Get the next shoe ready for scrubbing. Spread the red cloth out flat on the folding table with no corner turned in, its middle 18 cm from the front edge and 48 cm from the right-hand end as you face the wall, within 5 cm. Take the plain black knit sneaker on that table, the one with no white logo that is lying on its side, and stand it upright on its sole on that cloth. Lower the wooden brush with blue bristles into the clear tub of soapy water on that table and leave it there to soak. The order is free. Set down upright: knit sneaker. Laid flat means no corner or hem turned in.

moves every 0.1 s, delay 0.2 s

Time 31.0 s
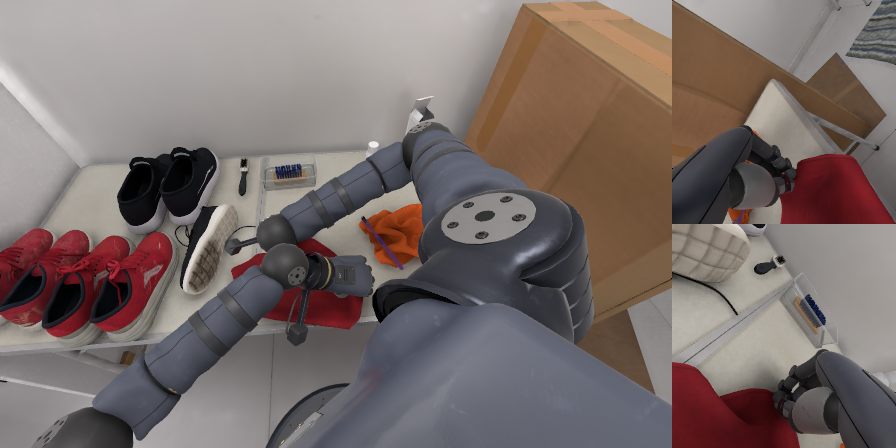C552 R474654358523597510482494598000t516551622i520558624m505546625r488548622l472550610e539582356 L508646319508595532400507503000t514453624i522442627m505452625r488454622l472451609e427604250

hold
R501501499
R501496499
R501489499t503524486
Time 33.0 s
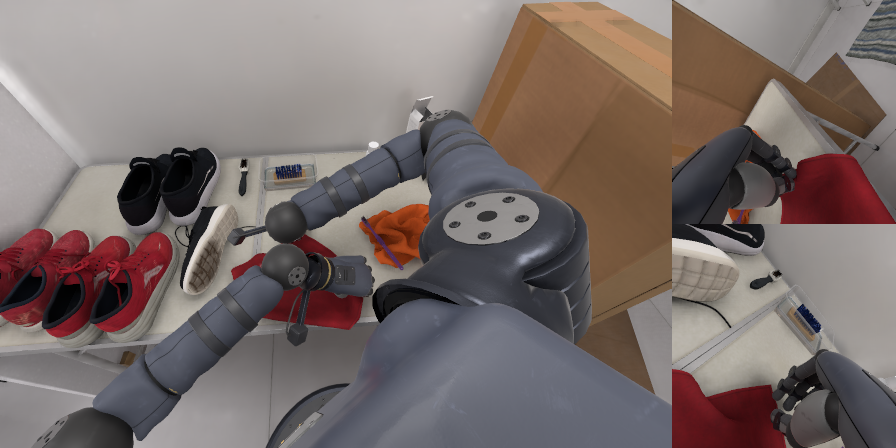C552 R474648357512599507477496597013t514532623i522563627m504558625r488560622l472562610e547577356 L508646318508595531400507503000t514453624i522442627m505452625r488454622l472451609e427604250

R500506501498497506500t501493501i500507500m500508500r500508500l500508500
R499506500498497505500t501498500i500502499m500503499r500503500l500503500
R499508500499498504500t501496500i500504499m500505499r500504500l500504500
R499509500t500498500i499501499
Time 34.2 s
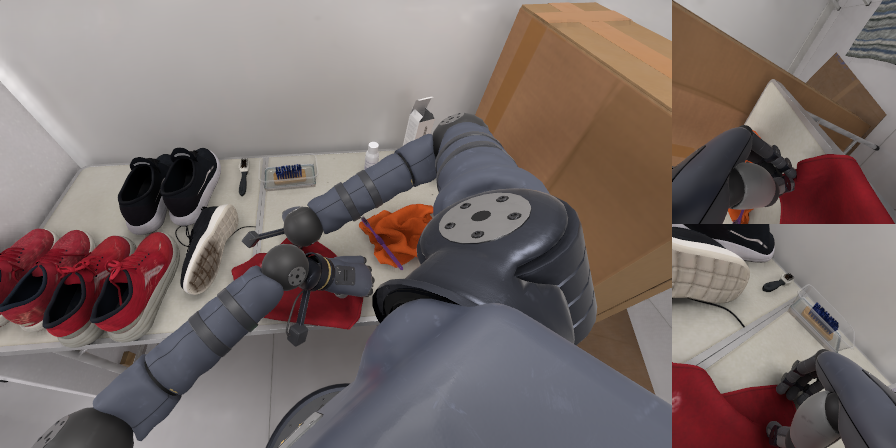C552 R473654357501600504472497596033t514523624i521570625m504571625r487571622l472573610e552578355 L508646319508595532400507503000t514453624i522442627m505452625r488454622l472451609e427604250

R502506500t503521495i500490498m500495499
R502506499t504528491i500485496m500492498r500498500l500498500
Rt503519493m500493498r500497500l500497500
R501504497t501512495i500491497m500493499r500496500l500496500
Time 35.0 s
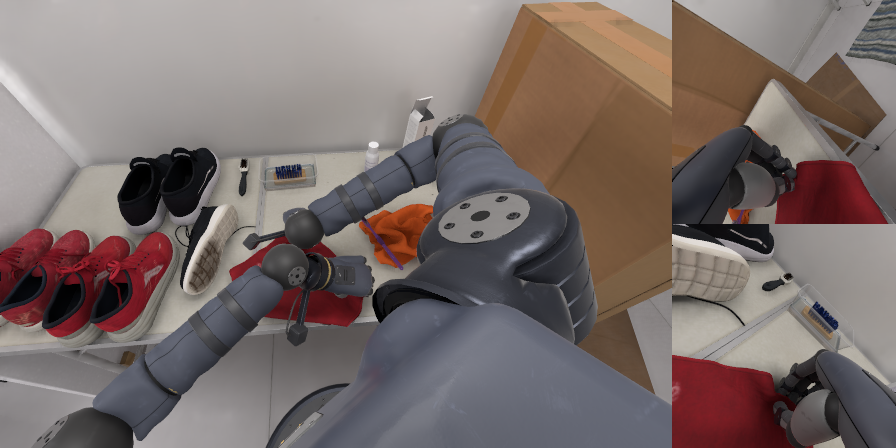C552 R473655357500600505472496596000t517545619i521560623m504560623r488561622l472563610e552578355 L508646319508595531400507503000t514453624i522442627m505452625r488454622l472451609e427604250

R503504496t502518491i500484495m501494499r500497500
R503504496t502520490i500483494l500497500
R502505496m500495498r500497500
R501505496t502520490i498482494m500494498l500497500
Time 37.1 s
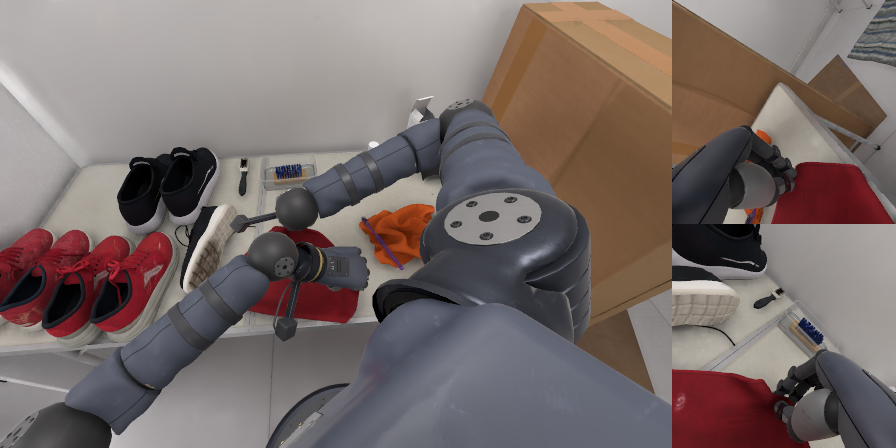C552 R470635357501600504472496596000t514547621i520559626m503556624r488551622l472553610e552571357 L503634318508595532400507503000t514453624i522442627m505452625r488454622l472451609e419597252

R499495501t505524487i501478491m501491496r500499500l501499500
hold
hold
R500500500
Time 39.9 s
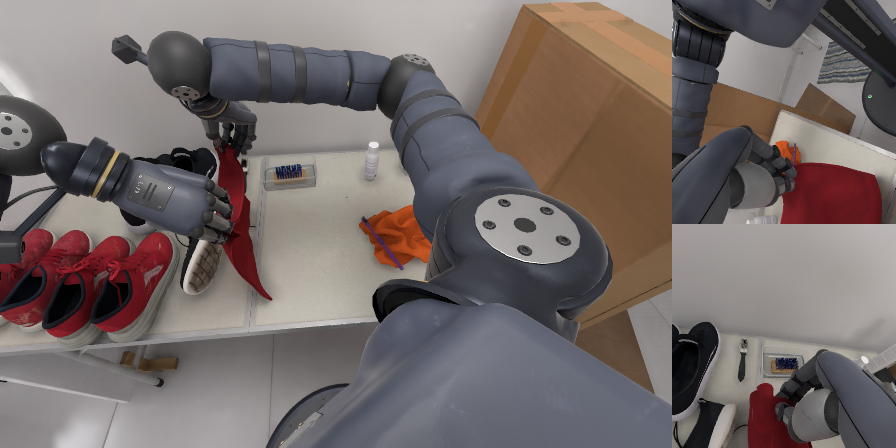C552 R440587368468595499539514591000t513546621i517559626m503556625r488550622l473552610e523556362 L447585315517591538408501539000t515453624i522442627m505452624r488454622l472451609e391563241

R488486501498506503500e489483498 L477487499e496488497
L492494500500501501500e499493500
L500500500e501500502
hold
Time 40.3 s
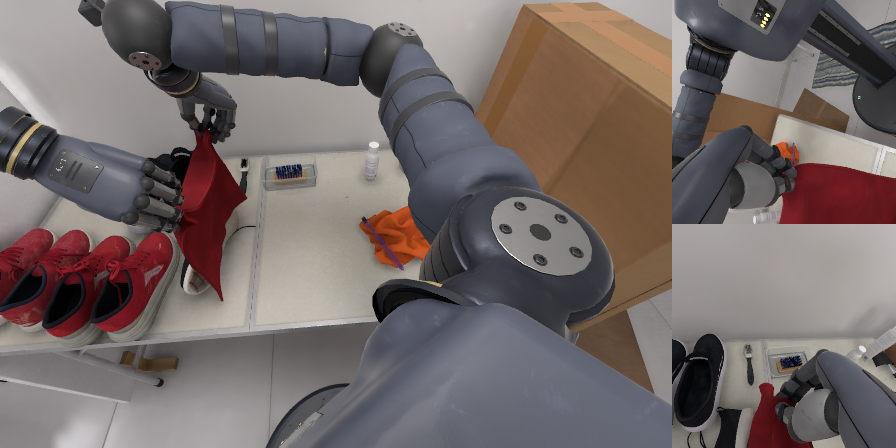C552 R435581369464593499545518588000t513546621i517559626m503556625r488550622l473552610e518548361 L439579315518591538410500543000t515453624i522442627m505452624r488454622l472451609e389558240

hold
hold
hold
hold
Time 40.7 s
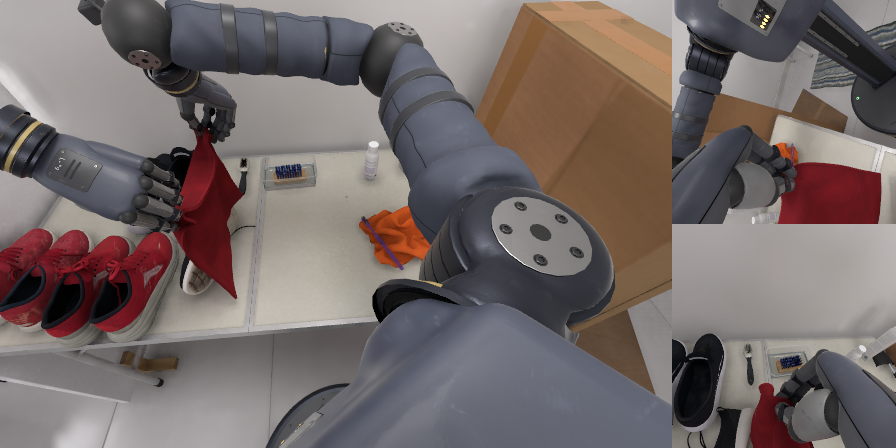C552 R435581369464593499544518588000t513546621i517559626m503556625r488550622l473552610e518548361 L439579315518591538410500543000t515453624i522442627m505452624r488454622l472451609e389558240

R500500501500501500500
R500500500
hold
hold
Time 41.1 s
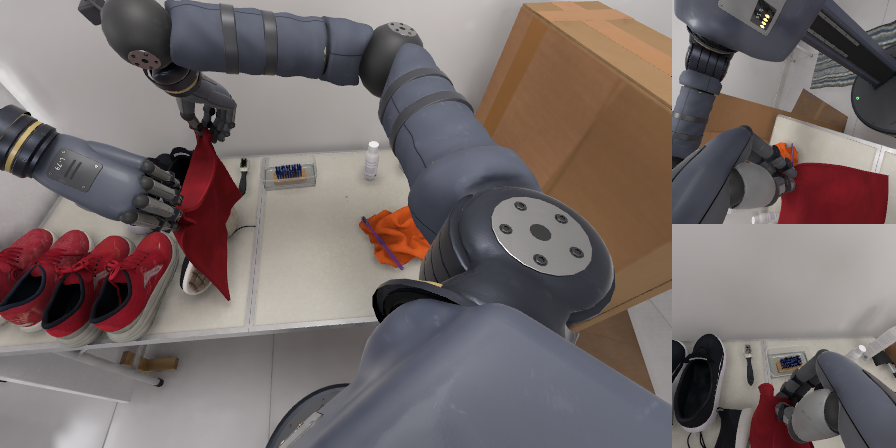C552 R435581369464593500545518588000t513546621i517559626m503556625r488550622l473552610e518548361 L439579315518591538410500543000t515453624i522442627m505452624r488454622l472451609e389558240

hold
hold
hold
hold
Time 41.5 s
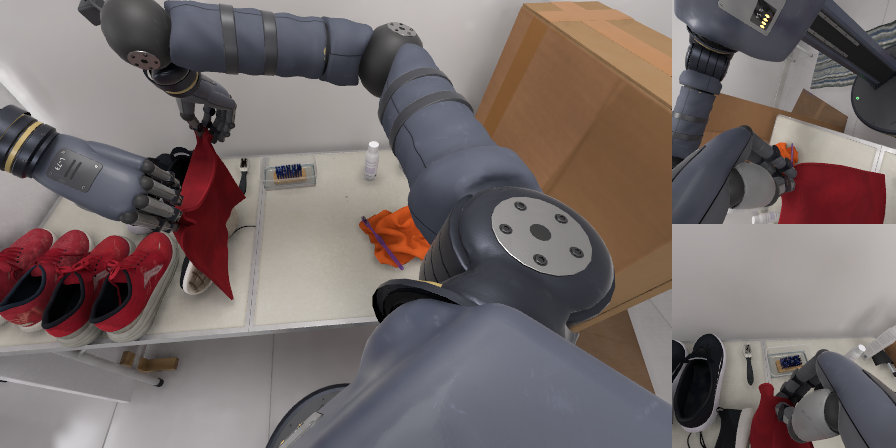C552 R435581369464593500545518588000t513546621i517559626m503556625r488550622l473552610e518548361 L439579315518591538410500543000t515453624i522442627m505452624r488454622l472451609e389558240

hold
hold
hold
hold
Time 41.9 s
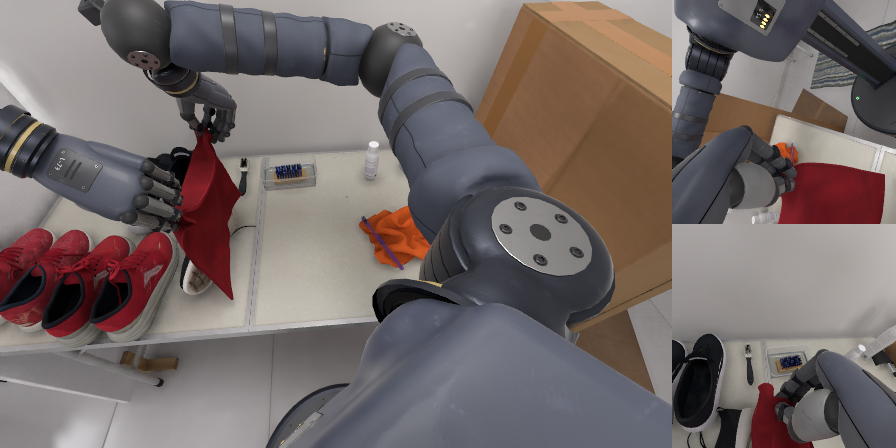C552 R435581369464593500545518588000t513546621i517559626m503556625r488550622l473552610e518548361 L439579315518591538410500543000t515453624i522442627m505452624r488454622l472451609e389558240

hold
hold
hold
hold
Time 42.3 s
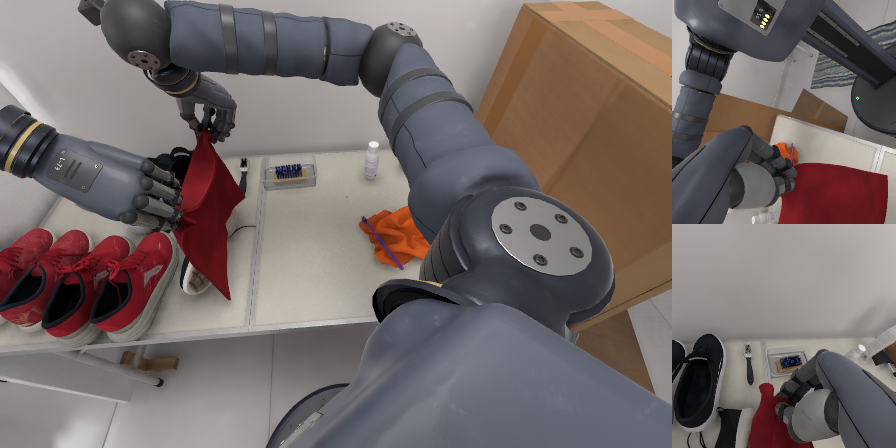C552 R435581369464593500545518588000t513546621i517559626m503556625r488550622l473552610e518548361 L439579315518591538410500543000t515453624i522442627m505452624r488454622l472451609e389558240

hold
hold
hold
hold
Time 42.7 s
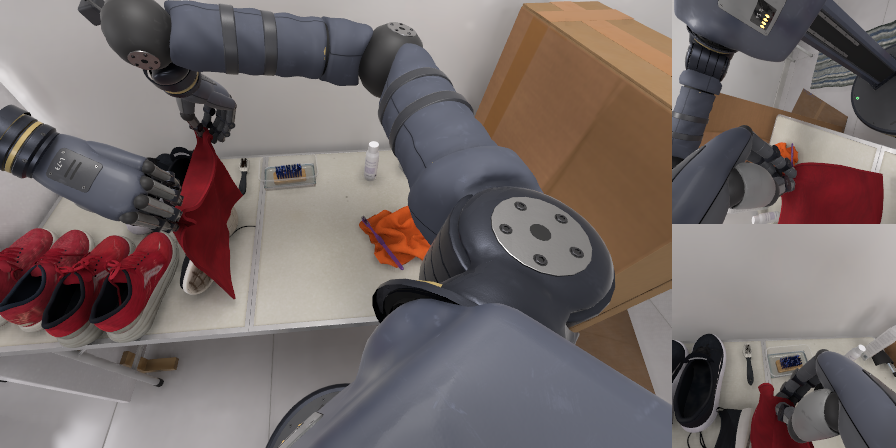C552 R435581369464593500545518588000t513546621i517559626m503556625r488550622l473552610e518548361 L439579315518591538410500543000t515453624i522442627m505452624r488454622l472451609e389558240

hold
hold
hold
hold
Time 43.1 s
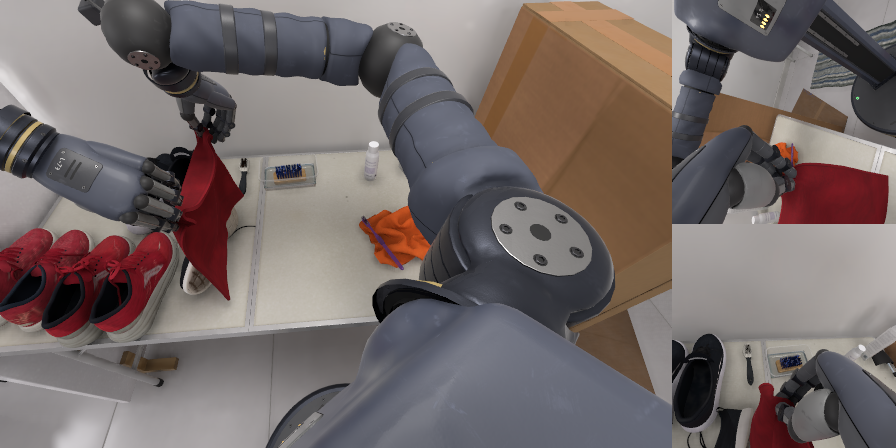C552 R435581369464593500545518588000t513546621i517559626m503556625r488550622l473552610e518548361 L439579315518591538410500543000t515453624i522442627m505452624r488454622l472451609e389558240

hold
hold
hold
hold
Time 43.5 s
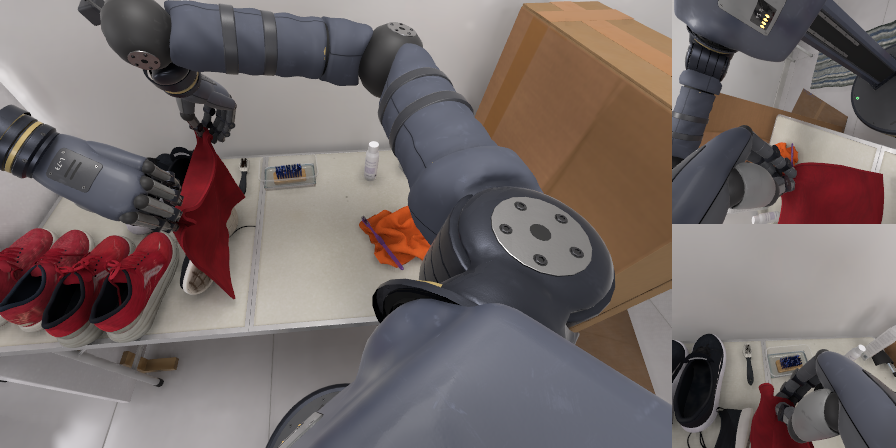C552 R435581369464593500545518588000t513546621i517559626m503556625r488550622l473552610e518548361 L439579315518591538410500543000t515453624i522442627m505452624r488454622l472451609e389558240

hold
hold
hold
R500509497 L492507497
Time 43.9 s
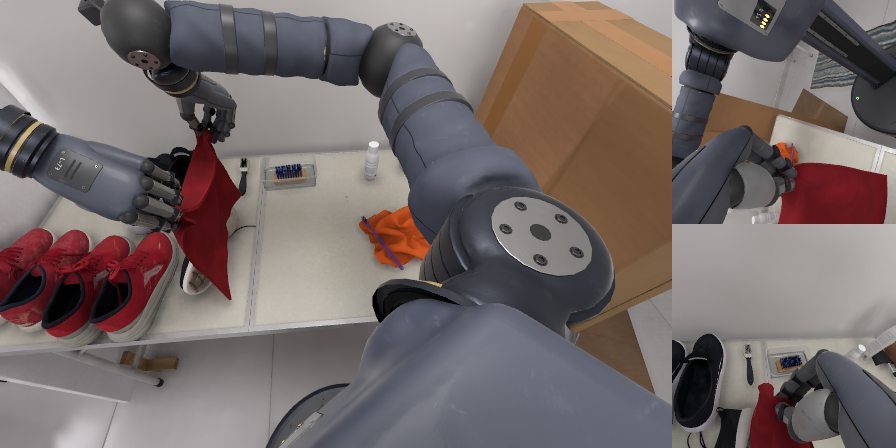C552 R435581369464593500545518588000t513546621i517559626m503556625r488550622l473552610e518548361 L439579315518591538410500543000t515453624i522442627m505452624r488454622l472451609e389558240

R501518494 L485515495
R503523494500500498500 L487520494500500499500
R506523496500500496500 L497521496
R514523498500500494500 L513521498499500499500
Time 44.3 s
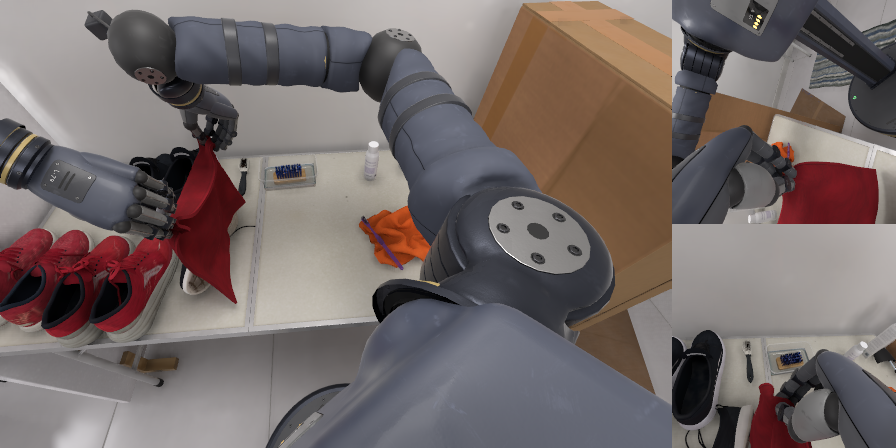C552 R436589367466594500545517588000t513546621i517559626m503556625r488550622l473552610e518551361 L434585313518591538410500543000t515453624i522442627m505452624r488454622l472451609e388561237

R522522501501500493500e512504502 L526520501e505510505
R529521503501500493500 L535519503499500499500e507509508
R532520503500500494500 L539519503
R533523503500500494500 L541523502499499499500
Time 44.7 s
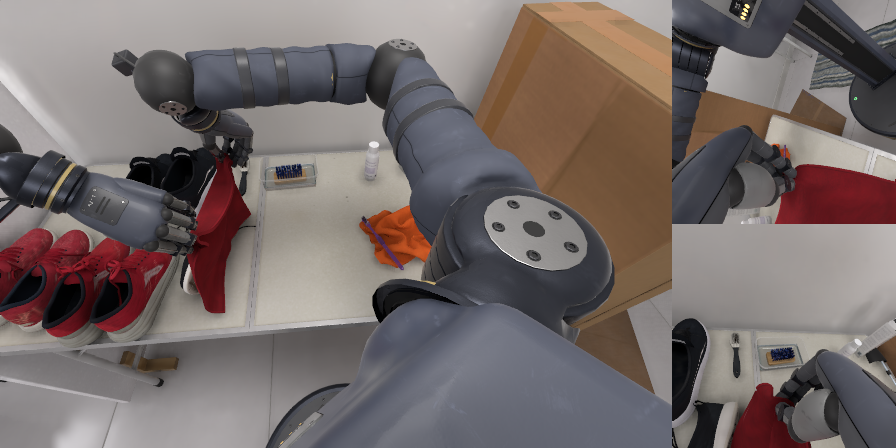C552 R446598367475597501547511588000t513546621i517559626m503556625r488550622l473552610e523553362 L445594314519591537410502543000t515453624i522442627m505452624r488454622l472451609e389566238

R534525504500500495500 L541527503
R535528504500500495500 L541529503500500499500
R535529503500500495500 L541530503500500499500
R535529503501500495500 L540532503e517516513
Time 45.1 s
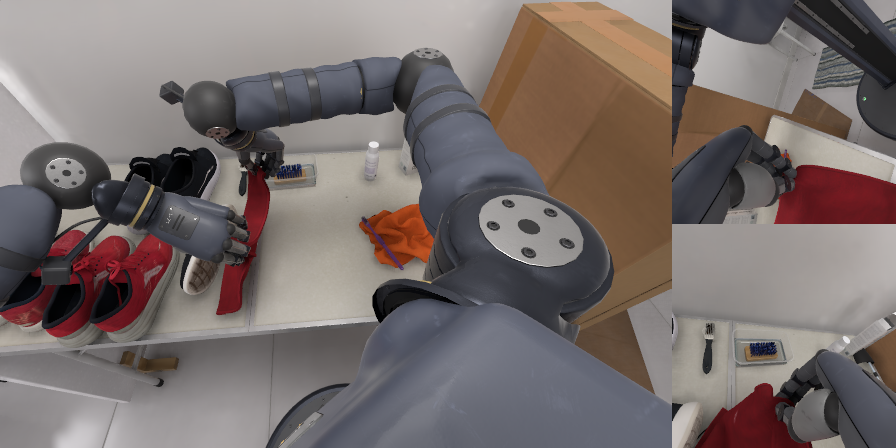C552 R459608369482598500547508588000t513546621i517559626m503556625r488550622l473552610e535557362 L461604315520591536409503542000t515453624i522442627m505452624r488454622l472451609e395573243

R536530503501500494500 L540533503499500499500e518516512
R535531503500500494500 L539533503e520516513
R534531504500500495500 L539533503500500498500e520513513
R533530504500500495500 L538533503e521513512
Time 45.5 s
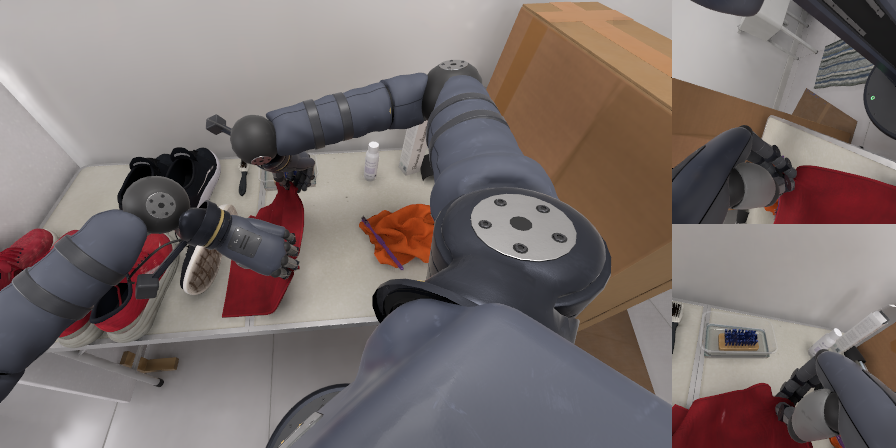C552 R474621370490599501547504588000t513546621i517559626m503556625r488550622l473552610e546560360 L478618316521591535409505542000t515453624i522442627m505452624r488454622l472451609e403580249

R532530503501500494500 L537533503500499499500e523516511
R529528502501500495500 L534532502e524518510
R526527502500501495500 L531529502499500499500e523517507
R524525503500501495500 L528527502e523515507
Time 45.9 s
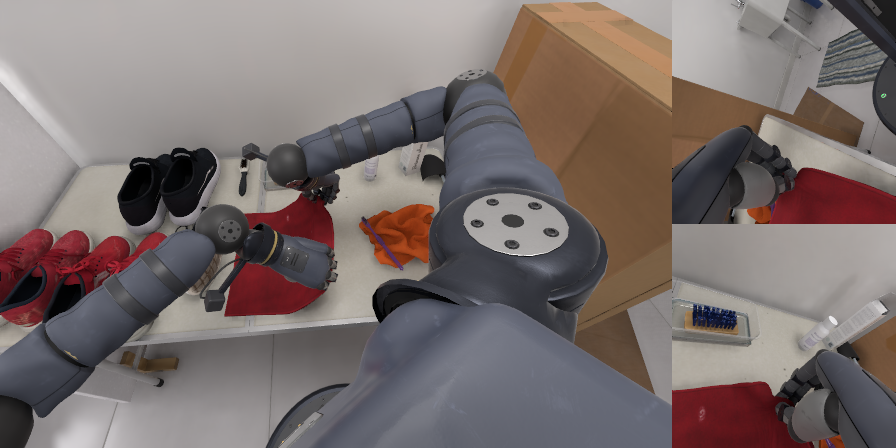C552 R488634371497600502547500588000t513546621i517559626m503556625r488550622l473552610e554562358 L494633317522591535409506541000t515452624i522442627m505452624r488454622l472451609e413587254

R522524503501500495500 L527526502500500499500
R519522502 L523524501
R516519501500500499500 L518519501e519515500
R509511500 L510511500e512510499
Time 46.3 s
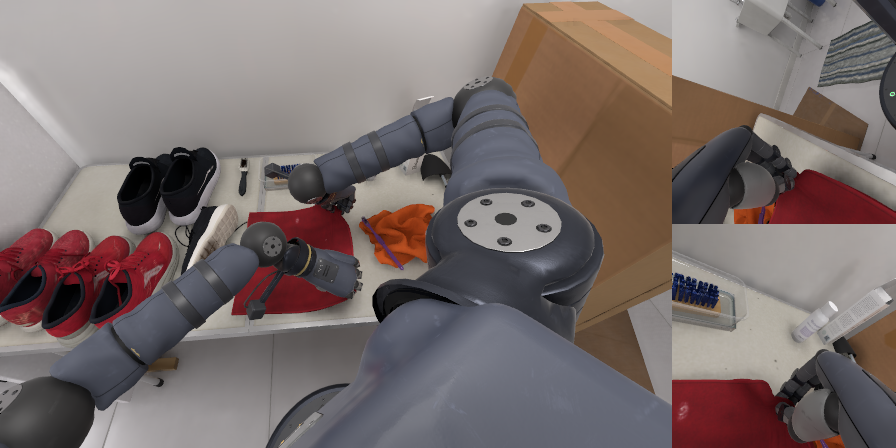C552 R499645372503600502548496588000t513546621i517559626m503556625r488550622l473552610e557564357 L506645318523591534409507542000t515452624i522442627m505452624r488454622l472451609e422593256

L504504500e504504499
hold
R500499500
hold
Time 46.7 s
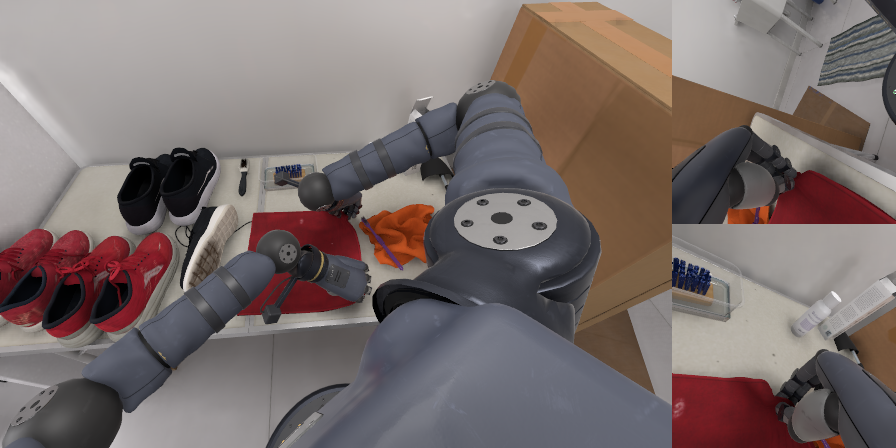C552 R500647373503600502548497588000t513546621i517559626m503556625r488550622l473552610e558565356 L508647319523591534409507541000t515452624i522442627m505452624r488454622l472451609e426596256

hold
hold
hold
R498504499498501496500 L499504500500499500500
R497508499495501493500 L499508500501498501500e502508495
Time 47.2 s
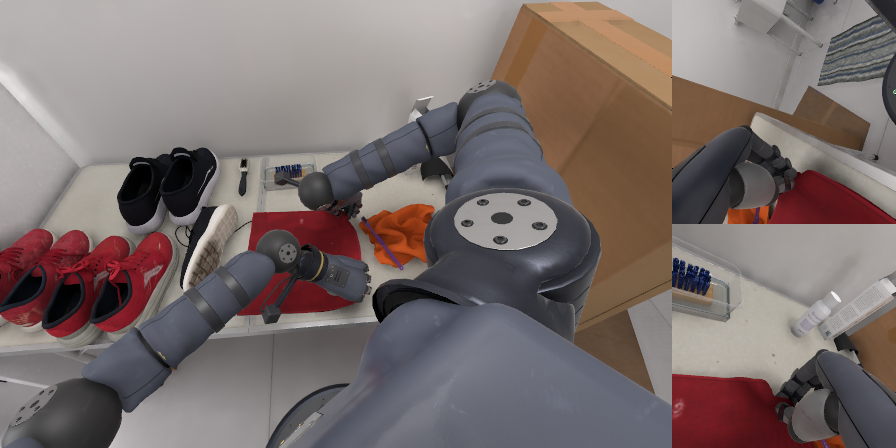C552 R500647373503600502548497588000t513546621i517559626m503556625r488550622l473552610e559565356 L508647319523591534409507542000t515452624i522442627m505452624r488454622l472451609e425596256

R496510499494502492500 L499510501501498501500e504511494
R496509499494502492500 L499510501501498501500e504510494
R497509499494502492500 L499510501501498501500
R497509499494501493500 L500509500501498501500t505470483i497525489r500499500
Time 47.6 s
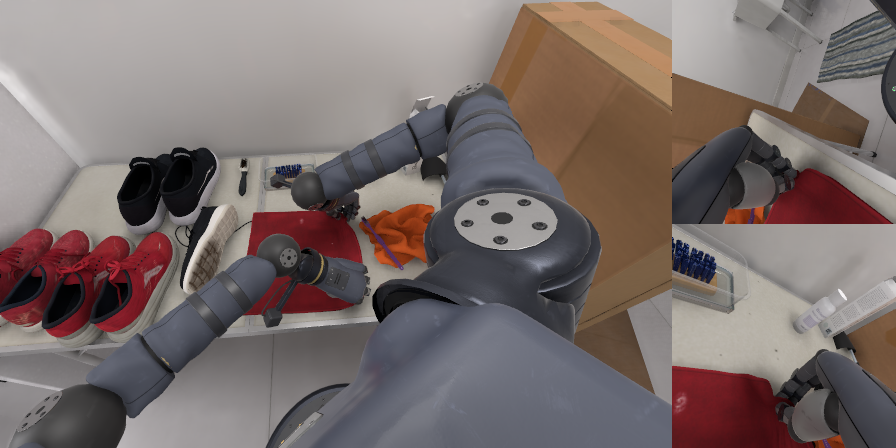C552 R500650372513599495549498587000t513546621i517559626m503556625r488550622l473552610e552567358 L507650319521591535408506539000t515452624i522442627m505452624r488454622l472451609e427599254

R499507500496501495500t505516492i503482493m502493497r500502500l499502500e489502502 L500507500t503479489i498519492m500504497r499497500l500498500
R500504502t503500500i503492497m501499499r500507500l499507500e493498502 L500504500501499500500t501495497i498511496m500499500r500494500l499495500
R503501503t502487503i503502499m501505500r500511500l499511500e500499500 L501502499t500516502i499494500m499492501r500491500l500490500
R505500504t500487503i500502499m500504500r500508500l500507500e504500499 L502502498t500511502i499500499m499495501r500494500l500495500
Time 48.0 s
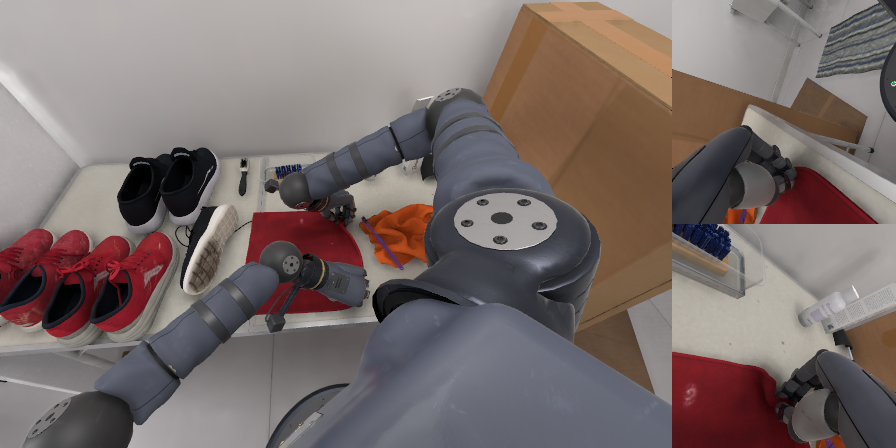C552 R499654372521597488551500586000t515545621i521558626m504557625r488552622l472554610e547568359 L507653319520591537407505537000t515450623i523445626m505450624r487451622l472449609e427601253

R507501506t501482503i500508499m500509500r500509500l501508500e505499499 L504502497t500517502i499491499m500489501r500490500l500490500
R506500506t500491501i500505500m500504500r500504500 L504501497t500506500i499496499m500496500r500496500l500496500
R505500505t500492500i500510500m500507500r500507500l501508500 L503500497t500511500i499486500m500490500r500491500l500493500
R505500505t500497500i500507501m500503500 L503500497t500503500i499493500m500496500r500497500e503505497
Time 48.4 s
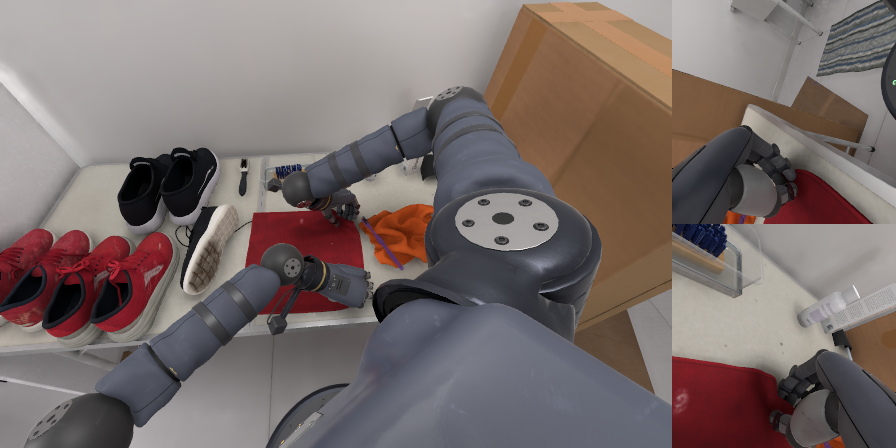C552 R501654374521597488551500586020t515529624i521563625m504564625r488564622l473565610e549568358 L508654318519591537407505537010t515465624i521441625m504441625r488441622l472439609e427601253

R506500506t500495500i500511500m500506500r500507500l500507499 L504500497t500509500i499487500m500491500r500491500l501492500e504506497
R506498505 L504499498t500504500i500497501m500496500r500495500
R505491504t500495500i500510500m500506500r500506500l500506500 L503491499t500509500i501493501m500492500r500492500l500491500
R502482502t500496500i500504500 L501481499t500506500i501499500m500496500l500495500
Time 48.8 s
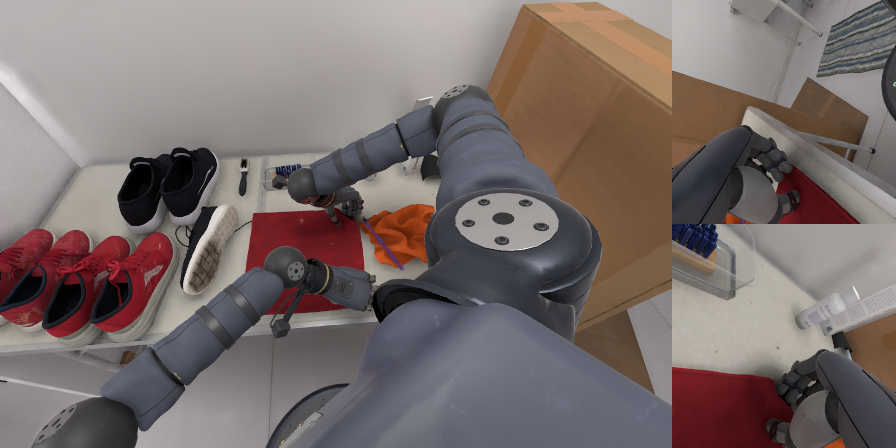C552 R504654376521597488551500586033t515524624i521574625m504570625r487570622l473573609e551567358 L510654317519591537407505537026t515472624i520429625m504433625r488433622l473431609e428603252

R495472498t500494500m500506500r500506500l500506500 L495471499t500507500i501496500m500493500r500493500l500493500
R489465495t500495500 L488466499t500503500i500499500m500497500r500497500l500497500
R484461493t500493500i500503500m500507500r500507500l500506500 L483462499t500506500i500495500m500493500r500494500l500494500
R483463492 L482463500
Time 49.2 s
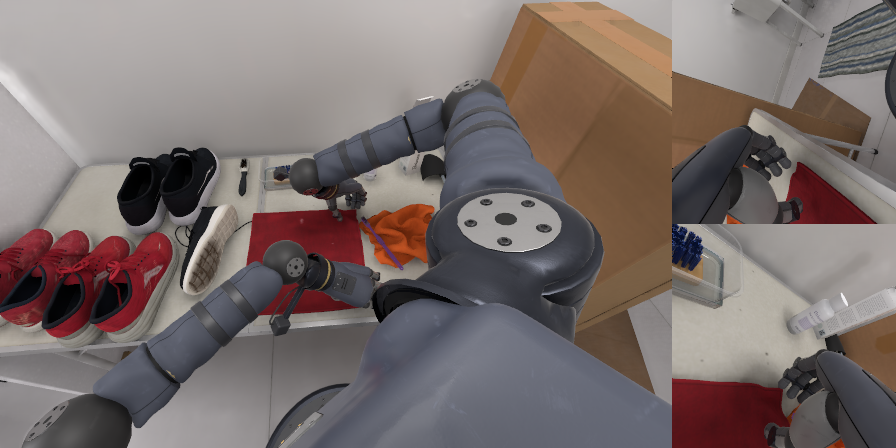C552 R503645376521597488551500586043t515519624i521578625m504575625r487576622l473578609e553564358 L509645317519591538407504537037t515479624i521427625m504428625r487427622l473425610e424599253

R488476495l500503500 L489476500
L496491500m500499500
Rt500499500
hold
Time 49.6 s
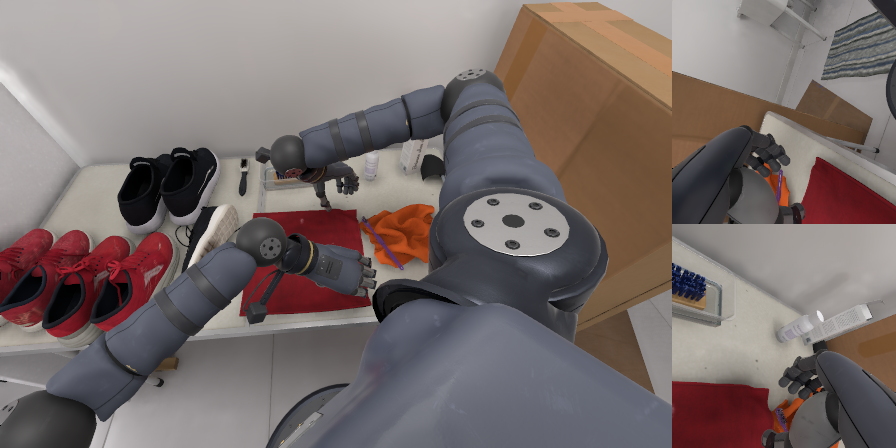C552 R498632374521597488551500586052t515513624i521581625m504581625r487581622l473583609e552562359 L503633317520591538407505537047t515484624i521423625m504422625r487422622l473420610e420595253

R500501499499499500500t500501500r500498500l500498500 L498499499500499500500t500502500i500498500m500499500r500498500l500498500
R504505499498492500500t500506500i500497500m500499500 L489494494499495499500
R508510499497486500500t500504500m500497500r500497500l500497500e514495497 L480487488498490498500t500503500i500497500m500497500r500497500l500497500e473491487
R511513499496482500500t500505500m500498500r500497500 L475484485498487498500e467488483
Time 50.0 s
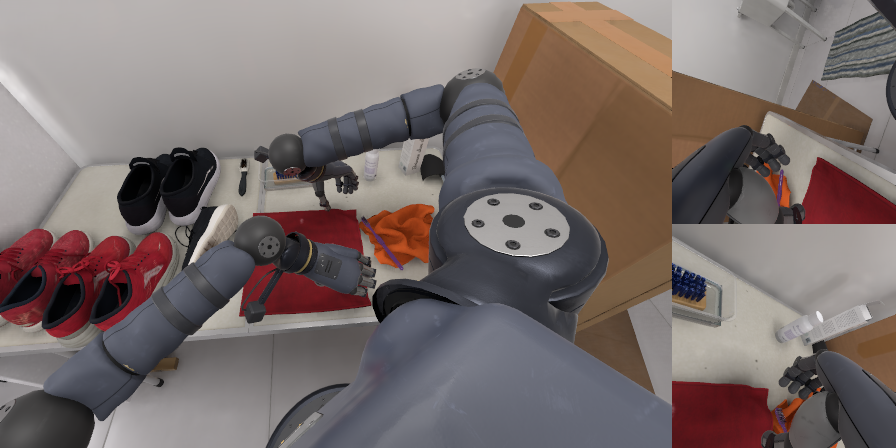C552 R498633374521597487549501587053t515513624i521581625m504581625r487581622l473582609e553562358 L502632316519591537407505536048t515485624i521422625m504422625r487421622l472419610e417595252

R510513499496482501500t501512498i500493500m500496500r500496500l500496500 L475483485498487498500t500503500i500497500m500497500r500497500l500497500
R511514500496482501500t500499500i500499500m500499500 L475484485497487498500m500498500
R511513500495482501500t500507499i500495500m500497500r500496500l500496500 L475483485497487498500t500503500i500497500m500497500r500497500l500497500
R511513500495482501500t499498501m500497500r500497500l500497500 L475483485497487498500
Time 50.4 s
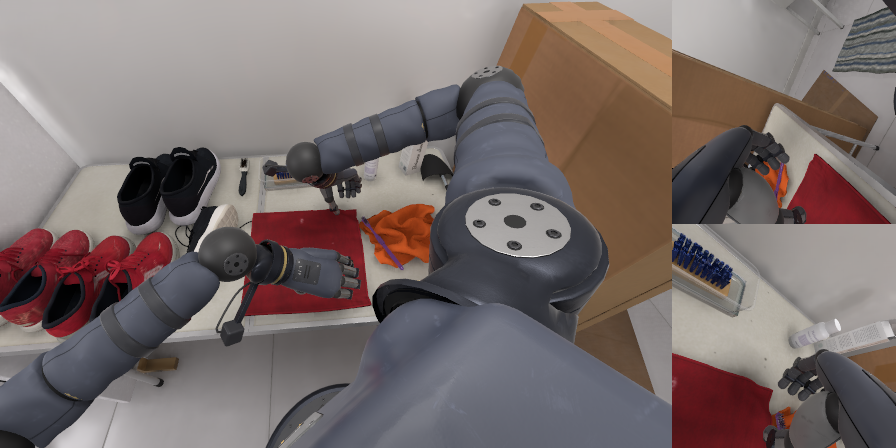C552 R503639374524596488522507597037t516523624i521575625m504577625r487576622l473578609e561560356 L491624310514592538402509515055t515488624i521418625m504418625r487418622l472415610e405591244

R510513499496482501500t500503500i500498500m500499500r500496500l500496500 L475484485498487498500t500503500i500497500m500497500r500497500l500497500
R510513499496482501500t501513497i500493499m500496499r500497500 L475484486498487498500
R510513500496483501500t500502500i500497500m500495500r500497500l500497500 L475484486497488498500t501504500i500497500m500497500r500497500l500498499
R509514500497486500500r500498500 L475484486497488498500
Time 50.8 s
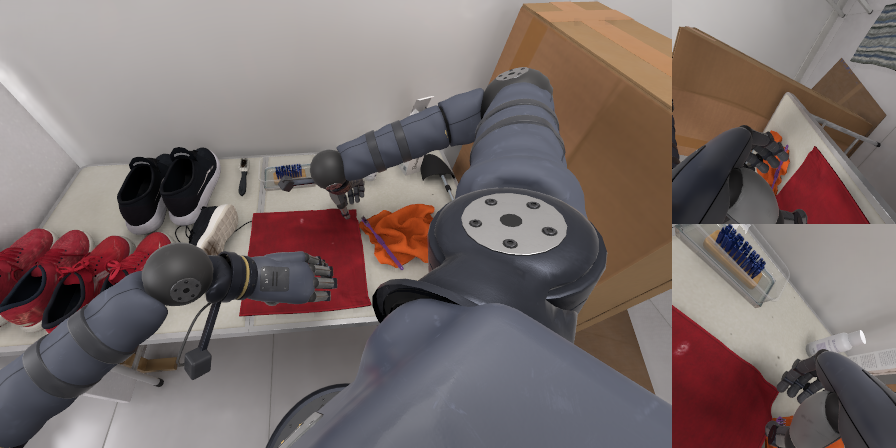C552 R507645373526596488495514599033t515525624i521572625m504575625r487572622l472574609e569559353 L480617303510592537401512496061t514491624i521415625m504415625r487415622l472411609e395589233

R506513500498489500500i500502501m500499501 L475485485498488498500t500503500i500497500m500497500r500497500l500498499
R503513499t500503500i500499500m500501500 L475486485498488498500t500502500
R501512500t500498500i500501500m501500500 L475487484497488498500t500503500i500497500m500497500r500497500l500494498
R499509502t500503500i500498500m500498500 L474488484497489499500
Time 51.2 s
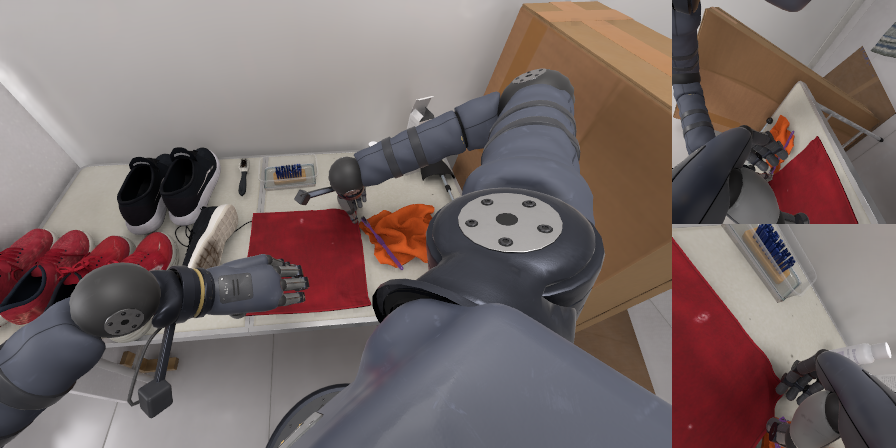C552 R510650373528595489480517596030t515525624i521570625m504571625r488570622l472572609e572559351 L470612298507593535403515480067t515494624i521413625m504413625r487412622l473414610e388586222

R499504505t500497500i500500501 L473488483498489499500t500503500i500497500m500497500r500497500l499494498
R498501506 L473488482498488498500
R498500506 L473487482498488498500t500503500i500497500m500497500r500497500l499496498
R498497506i500503500 L472487482497488498500
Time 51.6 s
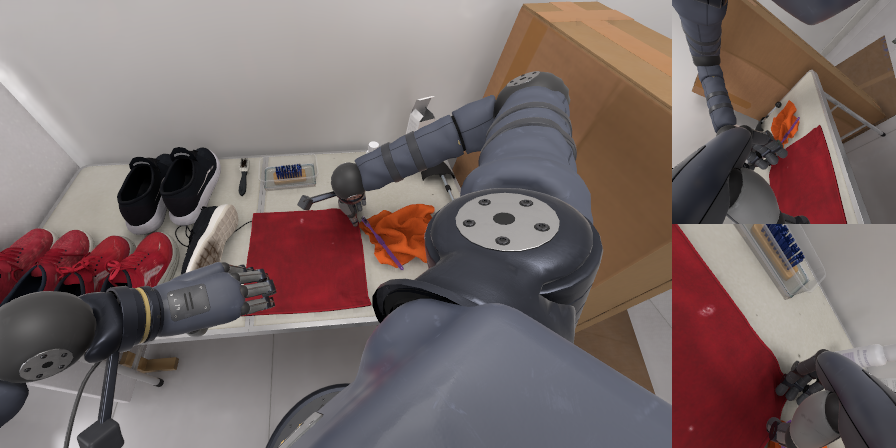C552 R510653375528595489480517596027t515526624i521567625m504570625r488570622l472572609e570560352 L459606291503594533408516463072t515497624i521409625m504410625r487409622l473409609e383583209

R499492505t500499501i500504500m500501500l500501500 L470487481497488498500t500504500i500497500m500497500r500497500l500496498
R498482503500498501500i500502500 L466487479497486498500
R495474500500495502500t500496500i500504500m500504500r500504500l500504500 L463486476497485498500t500504500i500497500m500496500r500496500l499494498e495481452
R490468498501491505500t500496500 L462486473497485498500t500502500i500497500
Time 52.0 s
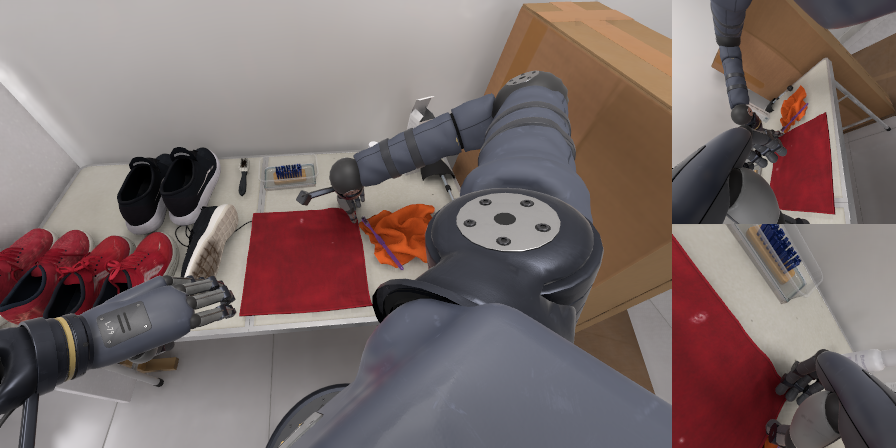C552 R509651377528595489480517596031t515524624i521570626m504570625r488570622l472572609e571558351 L446601282500595530417517447079t515500624i521406625m504407625r487406622l473408608e379578193

R487466497502486507500 L461486473497485498500t500503500i500496500m500496500r500496500l499494497
R486465498503484508500t500495500i500504500m500505500r500505500l500504500 L460487474497485497500
R487468498502484507500l500504500 L463488476497486498500
R492480499501490504500r500503500 L477492484498491499500
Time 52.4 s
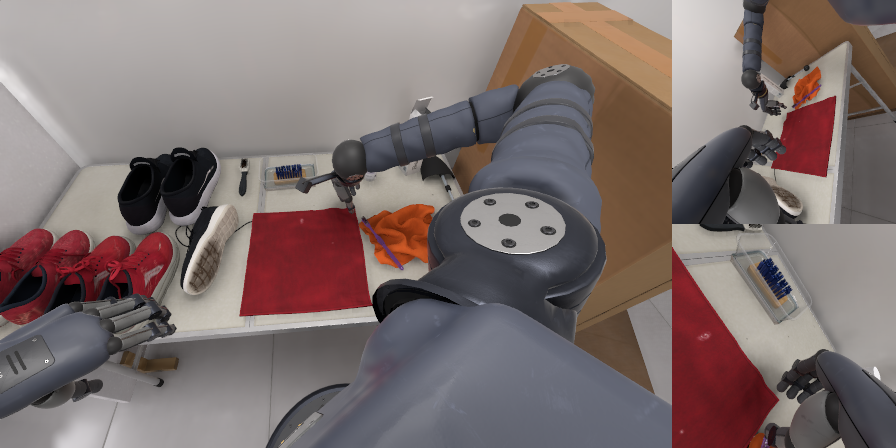C552 R504637377522597495463513592038t515520624i521574626m504573625r487574622l472576609e579555347 L429595272497597526432517429087t515504624i521402625m504403625r487402622l472404607e380570171

L492497494
L499500501
R500501501
hold
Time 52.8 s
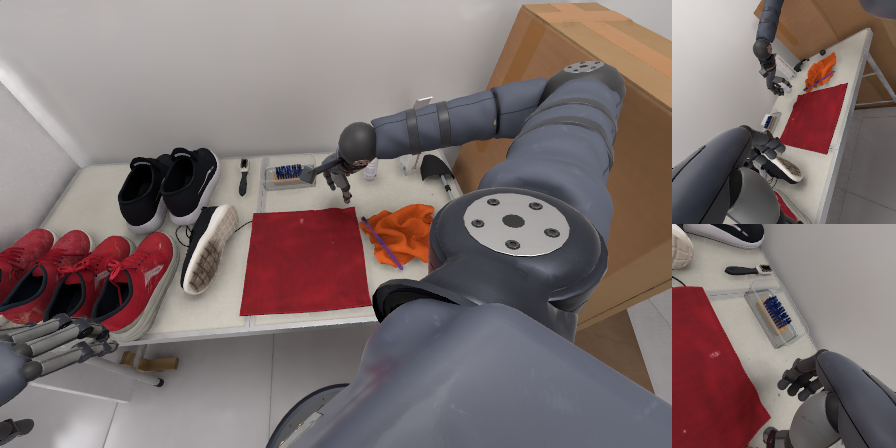C552 R501630377517598499452509587045t515517624i521577626m504577625r487578622l472580609e581553345 L421592266496597524441517421089t515505624i521401625m504402625r487401622l473405607e382567164

hold
hold
hold
R500500500
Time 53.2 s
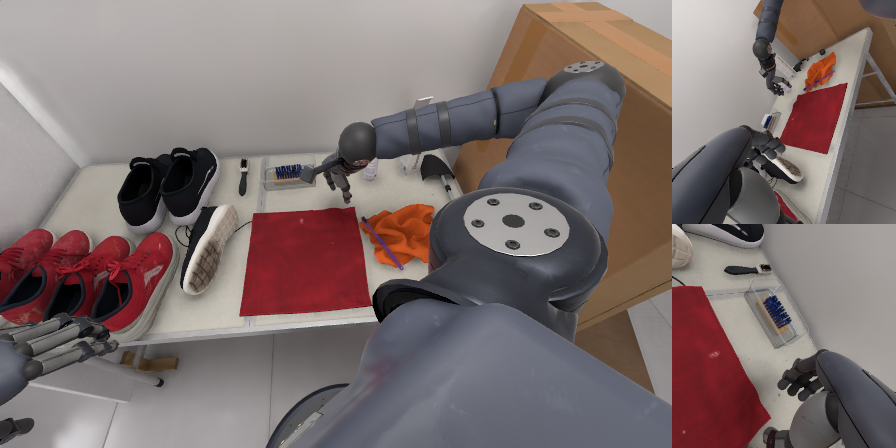C552 R501630377517598499452510587045t515517624i521577626m504577625r487578622l472580609e581553345 L421592266496597523440517421089t515505624i521401625m504402625r487401622l473405607e382567164

hold
hold
R478496493498493499500t500495500i500505500m500504500r500505500l500505500
R457493487496486498500t500496500i500504500m500503500r500503500l500503500
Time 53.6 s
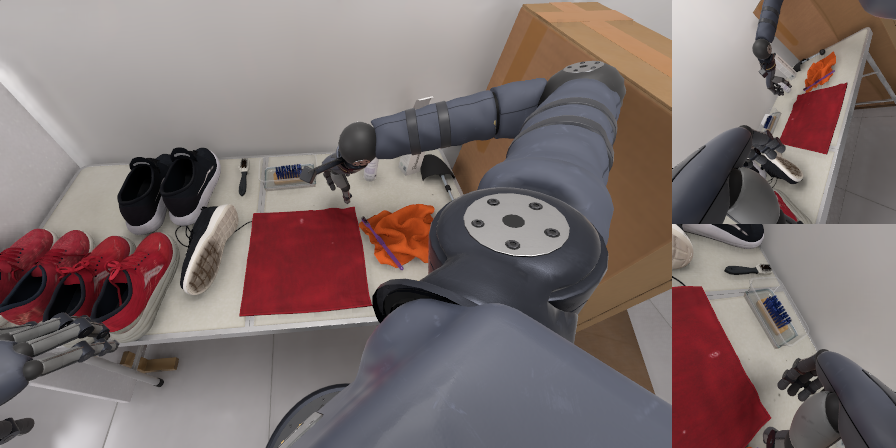C552 R501630376517598499452510587045t515517624i521577626m504577625r487578622l472580609e581553345 L421592266496597523440517421089t515505624i521401625m504402625r487401622l473405607e382567164

R446492485495483498500t500492500i500509500m500508500r500508500l501506500
R447492486495483497500t500497500i500503500m500503500r500503500l500502500e457503523
R448491485495483497500t500491500i500509500m500509500r500509500l501507499
R448490485495483498500t501497500i500503500m500503500r500503500l500504500
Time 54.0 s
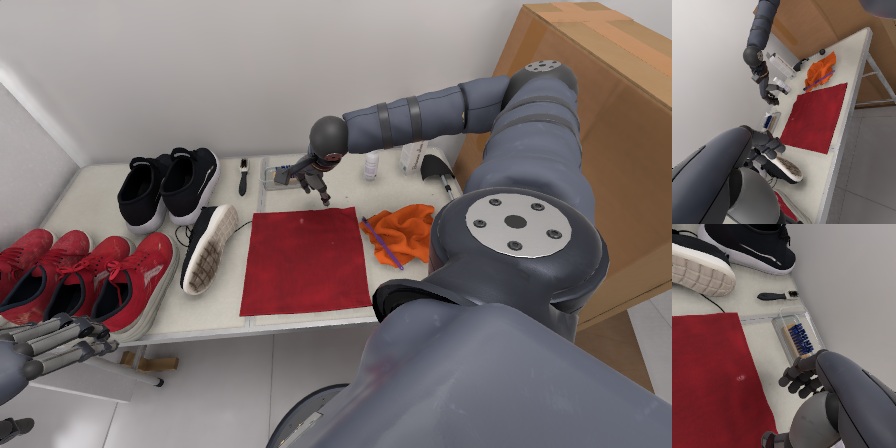C552 R482627371521598496435517574059t514510624i521584626m504584625r487584622l473586609e567556354 L421592266496597523440517421089t515505624i521401625m504402625r487401622l473405607e382567164

R448492484495483498500t501489500i500510500m500510500r500510500l500510497
R448492485495483498500t500496500i500503500m500504500r500504500l500502500
R447491485495483498500t500489500i500511500m500511500r500511500l500509496
R448491485495483497500t500496500i500504500m500504500r500504500l500504498e449496506
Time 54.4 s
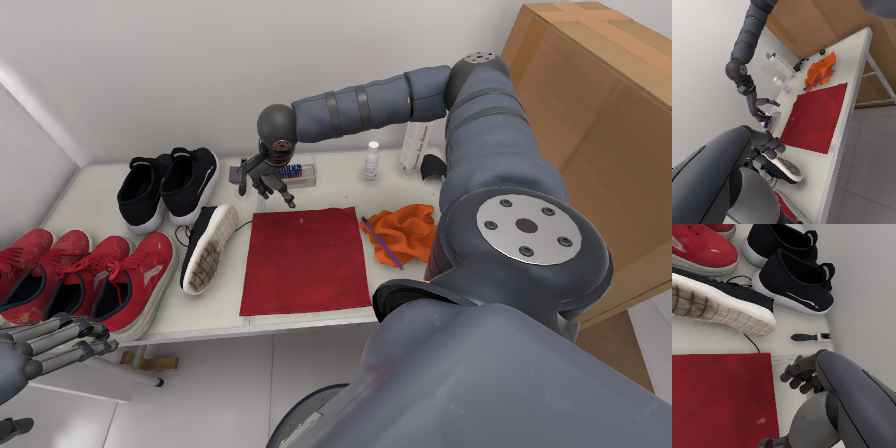C552 R457623363527596495418526551076t515501625i521592626m504592625r487593622l473593608e546556361 L421592266496597523440517421089t515505624i521401625m504402625r487401622l473405607e382567164

R448491485495483497500t500489499i500509499m500511500r500509500l499509496
R448492485495483498500t500495500i500504500m500505500l500504498
R450495485495485498500t500490497i500510497m500511498r500511498l500508495
R453499485496486498500t500497499i500503499m501503499r500504499l500502499
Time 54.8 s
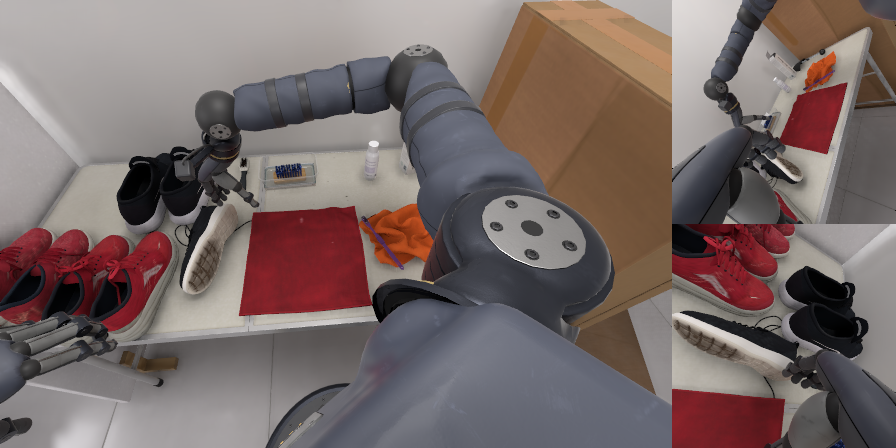C552 R437619358532595495410532529095t515491624i521602625m503602626r487602622l472601604e523555362 L421591266496597523440517421089t515505624i521401625m504402625r487401622l473405607e382567164

R458508486497490499500t500495498i500506498m501506499r500506498l500505497
R463518486498494500500
R468526487
R473528488i500502499l500501499e471511487
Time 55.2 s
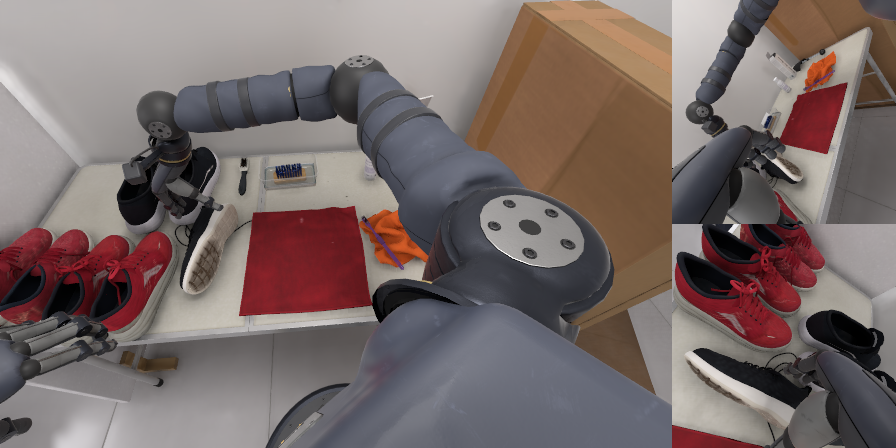C552 R419622352535594495407535513096t515486622i521607624m504608624r487609620l472606601e504559357 L421592266496597523440517421089t515505624i521401625m504402625r487401622l473405607e382567164

R484519492
R494507497
Rl499502499
Rl499502499
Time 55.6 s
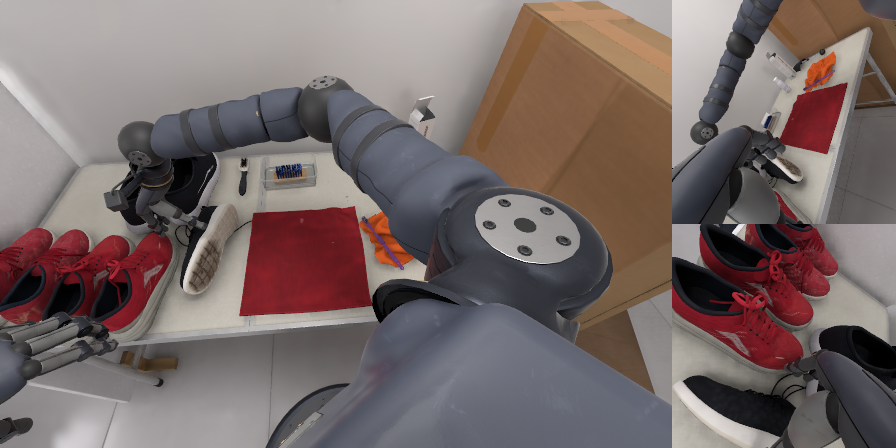C552 R411631349535594495407535513096t515486622i521605624m504609624r487610620l473604602e496562354 L421592266496597523440517422089t515505624i521401625m504402625r487401622l473405607e382567164

hold
Rl500501499
Rl500501499
R501499501
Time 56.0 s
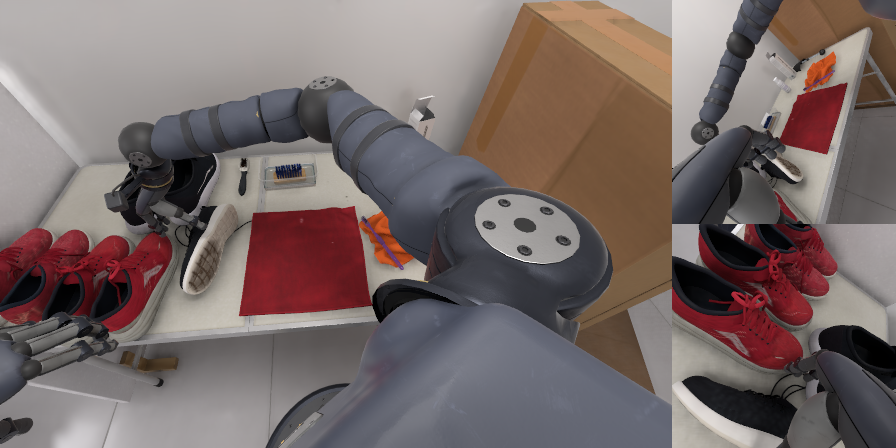C552 R411630348534594495407535513096t515485622i521605624m504609624r487610620l472606601e496562354 L421592266496597523440517421089t515505624i521401625m504402625r487401622l473405607e382567164

Rl499504498
Rl499504498
hold
Rl500499500
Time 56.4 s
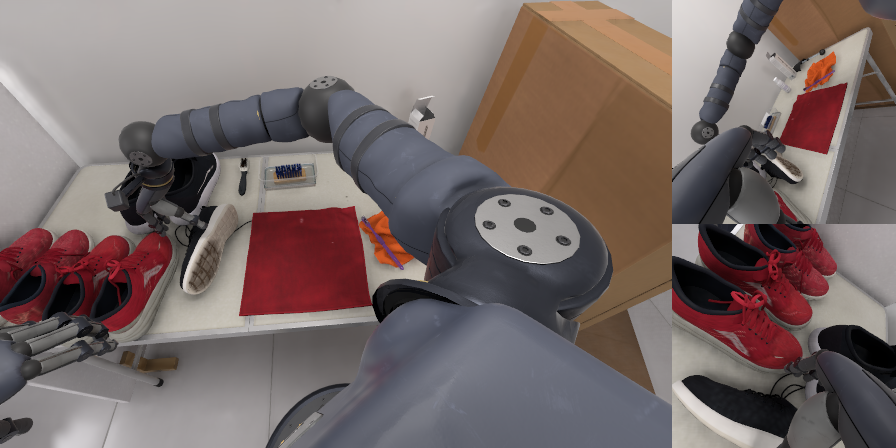C552 R411630349534594495407535513096t515485622i521605624m504609624r487610620l472608600e496562354 L421592266496597523440517421089t515505624i521401625m504402625r487401622l473405607e382567164

R503508500l500500499
R508522499
R511531498l499504498
R511531499
